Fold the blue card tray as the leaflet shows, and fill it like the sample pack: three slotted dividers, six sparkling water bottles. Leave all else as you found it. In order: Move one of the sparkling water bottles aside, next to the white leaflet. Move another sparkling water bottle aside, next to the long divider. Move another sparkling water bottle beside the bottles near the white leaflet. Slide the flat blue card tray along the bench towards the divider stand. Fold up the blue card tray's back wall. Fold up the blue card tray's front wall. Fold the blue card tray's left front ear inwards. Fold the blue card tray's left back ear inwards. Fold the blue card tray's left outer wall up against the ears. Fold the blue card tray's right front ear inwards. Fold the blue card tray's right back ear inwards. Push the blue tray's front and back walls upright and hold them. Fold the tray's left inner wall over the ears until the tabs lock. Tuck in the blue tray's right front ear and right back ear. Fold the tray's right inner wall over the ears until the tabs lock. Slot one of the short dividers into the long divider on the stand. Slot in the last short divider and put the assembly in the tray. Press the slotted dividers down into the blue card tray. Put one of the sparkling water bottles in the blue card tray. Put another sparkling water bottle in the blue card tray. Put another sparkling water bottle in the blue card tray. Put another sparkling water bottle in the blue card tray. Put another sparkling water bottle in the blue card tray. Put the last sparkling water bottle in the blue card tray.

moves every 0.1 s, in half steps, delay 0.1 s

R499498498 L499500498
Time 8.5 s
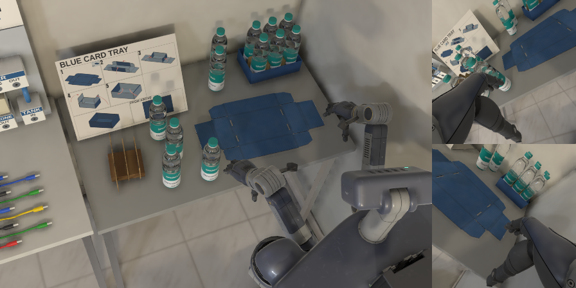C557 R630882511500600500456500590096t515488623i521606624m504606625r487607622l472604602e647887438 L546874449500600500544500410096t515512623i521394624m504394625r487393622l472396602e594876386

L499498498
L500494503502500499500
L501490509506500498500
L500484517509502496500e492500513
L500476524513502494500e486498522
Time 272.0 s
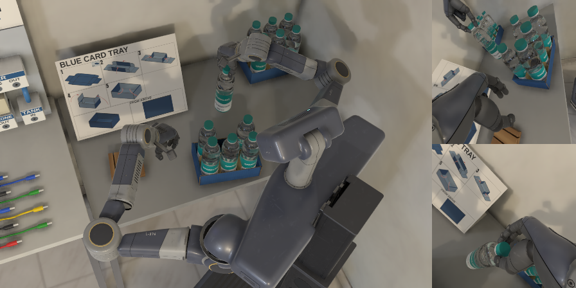C557 R532844538500600501445499583023t515524624i523561626m506562626r490543556l478542551e616829523 L483865473500600500443500418042t515482625i524425626m507425626r490460566l478461560e448821378

R498478394498468501500e506468501
R499478395499470498500e499460506
R500480400499472498500e489468508
R500482410498474501500e497462502 Le500500500
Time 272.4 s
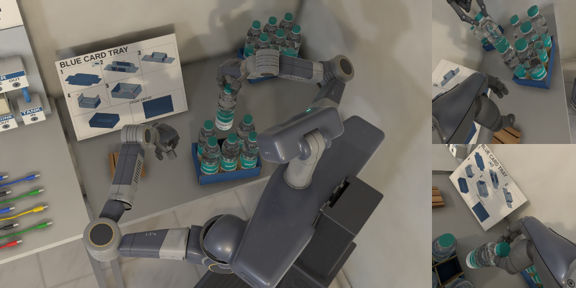C557 R532840515500600501427499568023t515524624i523561626m506562626r490543556l478542551e617824523 L483865473500600500443500418042t515482625i524425626m507425626r490460566l478461560e448821378

R500488431498480501500e503466500
R503494452497486500500e494482502
R502496474
R499494491498498501500
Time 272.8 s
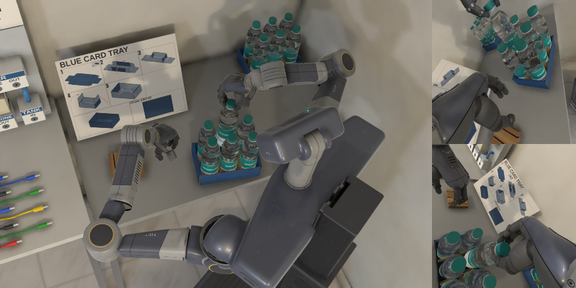C557 R533838499500600501417500556023t515524624i523561626m506562626r490543556l478542551e616817523 L483865473500600500443500418042t515482625i524425626m507425626r490460566l478461560e448822378

hold
R500496497
R500498497
R500508500t500519495i499490496
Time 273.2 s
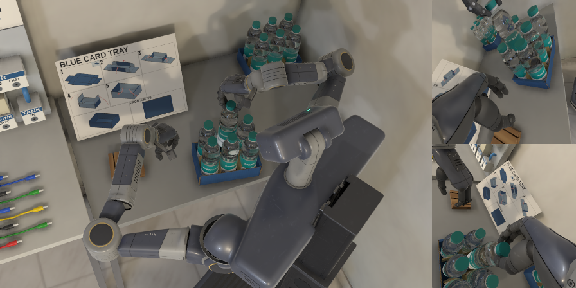C557 R532838498500600500416500555023t515524624i523561626m506562626r490543556l478542551e616817523 L483865473500600500443500418042t515482625i524425626m507425626r490460566l478461560e448821378

R500518500
R499528498
R500534497
R502544496
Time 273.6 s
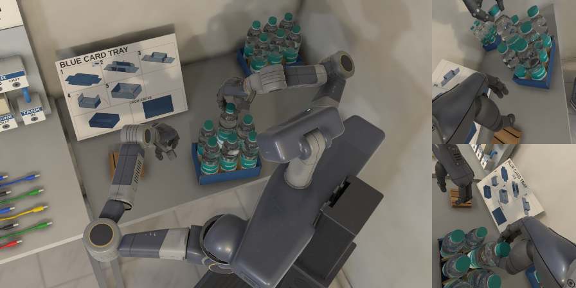C557 R532843499500600500416500555023t514524624i524561625m506562626r490543556l478542551e616821523 L483865473500600500443500418042t515482625i524425626m507425626r490460566l478461560e448821378

R501552494e513534494
R501550494e511528492
R501544494e511524492
R499532496
